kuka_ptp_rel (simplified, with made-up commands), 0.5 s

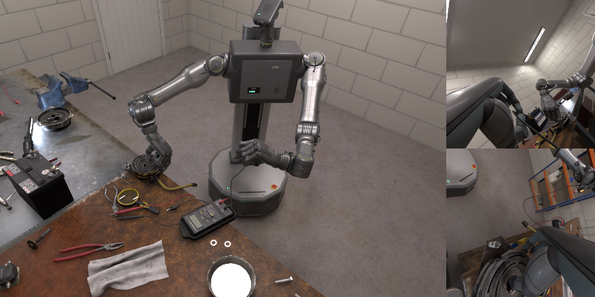R joints 29 64 100 78 -92 -63, 616 -541 911, 32 -36 -88, 26 92 -28, 28, tips 18 24 148, 19 86 149, 8 53 74, -12 51 66, -26 50 61. L joints 68 -4 49 102 -76 -77, 709 -206 1051, -10 -87 -48, 19 46 -87, 0, tips 21 -44 128, 22 -63 130, 8 -54 74, -12 -51 67, -26 -50 60. Torso joints 602. Camera 1544 -342 1843, -74 7 -66, 6 100 4

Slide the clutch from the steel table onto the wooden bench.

R: PTP_REL {A1 4.76, A2 -6.65, A3 -2.66, A4 -5.55, A5 -3.98, A6 -1.01}
R: GRIP(13.0)
L: PTP_REL {A1 0.05, A2 -0.04, A3 -0.08, A4 -0.04, A5 0.02, A6 -0.03}
L: GRIP(0.1)
